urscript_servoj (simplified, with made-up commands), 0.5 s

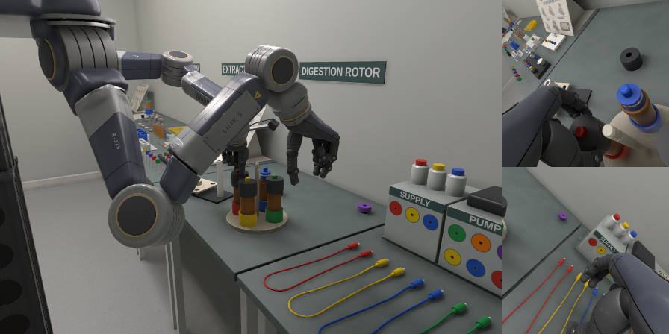R joints 71 43 -43 106 49 -96 -12, 451 -381 1033, 0 0 -100, 99 15 1, 57, tips 15 10 124, 24 83 125, 6 83 125, -10 40 66, -21 39 60. L joints -11 84 -110 63 71 -98 143, 498 -6 917, 0 0 -100, -40 -92 0, 44, tips 16 -17 124, 24 -75 125, 6 -77 125, -10 -40 61, -21 -40 55. Torso joints 635. Base. Camera 27 -891 1245, 48 83 -29, 87 -50 -1
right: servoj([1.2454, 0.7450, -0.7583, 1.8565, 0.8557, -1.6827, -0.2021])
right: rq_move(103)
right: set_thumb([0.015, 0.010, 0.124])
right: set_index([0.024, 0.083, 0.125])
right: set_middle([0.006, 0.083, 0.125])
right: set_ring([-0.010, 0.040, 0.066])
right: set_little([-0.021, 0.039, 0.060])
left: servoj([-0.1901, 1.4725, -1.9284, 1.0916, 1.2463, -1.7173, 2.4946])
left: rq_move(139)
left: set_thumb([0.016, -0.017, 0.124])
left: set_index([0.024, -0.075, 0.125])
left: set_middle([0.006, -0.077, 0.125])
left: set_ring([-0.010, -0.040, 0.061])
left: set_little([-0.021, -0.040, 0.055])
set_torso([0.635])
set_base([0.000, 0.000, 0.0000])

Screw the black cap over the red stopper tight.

right: servoj([1.2383, 0.7655, -0.7528, 1.8528, 0.8673, -1.6915, -0.1891])
right: set_thumb([0.014, 0.011, 0.124])
left: servoj([0.1034, 1.6239, -2.1148, 1.5932, 0.8939, -1.1286, 1.8937])
left: rq_move(177)
left: set_thumb([0.015, -0.032, 0.122])
left: set_index([0.023, -0.069, 0.124])
left: set_middle([0.006, -0.070, 0.124])
left: set_ring([-0.010, -0.041, 0.057])
left: set_little([-0.021, -0.041, 0.052])
set_torso([0.629])
set_base([0.000, 0.000, 0.0001])
